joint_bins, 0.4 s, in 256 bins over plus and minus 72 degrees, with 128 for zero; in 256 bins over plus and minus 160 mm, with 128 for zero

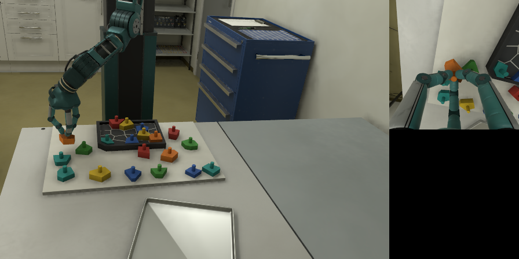R joints 41 14 63 -41 -68 -97, 333 -308 96, 0 -1 -100, 36 93 -1, 8, tips 0 -12 152, 10 6 152, -11 6 151. Torso joints 825. Base. Camera 1451 -353 691, -81 37 -46, 37 92 10

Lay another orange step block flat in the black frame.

104 104 166 129 105 132 0 128 130 126 124 126 125 131 125 125 128 128 128 128
